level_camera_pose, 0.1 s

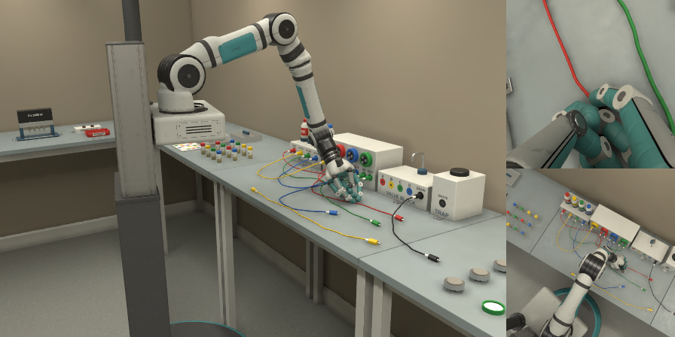R 325 566 1585, 39 77 -52, -45 64 62, 21, tips 0 30 91, 10 -3 145, -4 -10 128, 8 -13 110, -13 -3 146. Base. Camera 578, -1 27 96, 100 3 0
R581641646539577448455564562021t500500500i500500500m500500500r500500500l500500500 B500500500

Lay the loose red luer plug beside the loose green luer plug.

R582639644538577448455564562031t500498509i509496503m491492483r505496483l497498503
